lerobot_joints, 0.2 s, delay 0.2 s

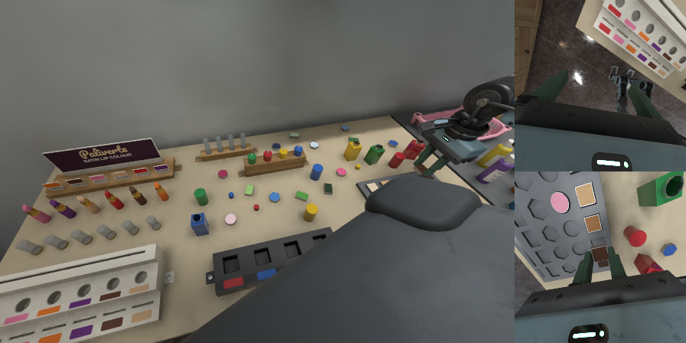R joints 122 116 -97 109 -92 84 -78, 254 -630 849, 1 1 -100, 94 -33 1, 27. L joints 25 101 19 135 -72 92 -132, 335 369 978, 0 0 -100, 0 -100 0, 110. Torso joints 364. Base. Head -32 50. Camera 195 -41 1260, 55 -34 -77, -53 -85 0
{"right_j1.pos": 121.7, "right_j2.pos": 116.3, "right_j3.pos": -97.3, "right_j4.pos": 109.1, "right_j5.pos": -92.2, "right_j6.pos": 83.8, "right_j7.pos": -77.8, "right_grip.pos": 25, "left_j1.pos": 25.4, "left_j2.pos": 101.5, "left_j3.pos": 18.9, "left_j4.pos": 134.8, "left_j5.pos": -72.0, "left_j6.pos": 91.7, "left_j7.pos": -132.5, "left_grip.pos": 100, "t1.pos": 363.7, "forward.pos": 0.0, "left.pos": 0.0, "turn_left.pos": 0.0, "pan.pos": -32.1, "tilt.pos": 50.0}

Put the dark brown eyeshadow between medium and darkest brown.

{"right_j1.pos": 120.7, "right_j2.pos": 116.6, "right_j3.pos": -100.0, "right_j4.pos": 109.0, "right_j5.pos": -93.0, "right_j6.pos": 80.0, "right_j7.pos": -78.3, "right_grip.pos": 23, "left_j1.pos": 25.5, "left_j2.pos": 101.4, "left_j3.pos": 18.9, "left_j4.pos": 134.8, "left_j5.pos": -72.0, "left_j6.pos": 91.7, "left_j7.pos": -132.5, "left_grip.pos": 100, "t1.pos": 363.7, "forward.pos": 0.0, "left.pos": 0.0, "turn_left.pos": 0.0, "pan.pos": -32.0, "tilt.pos": 50.0}
